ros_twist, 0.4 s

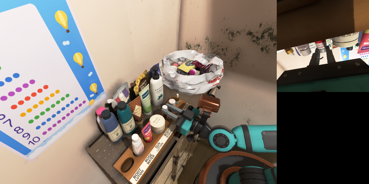R 514 115 94, 100 1 5, -1 100 1, 21. Camera 306 447 601, 52 -48 -71, -76 -64 -13

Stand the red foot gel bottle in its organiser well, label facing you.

twist: {linear: {x: -0.001, y: -0.001, z: 0.000}, angular: {x: 0.00, y: 0.00, z: 0.00}}
gripper: {position: 0.036}
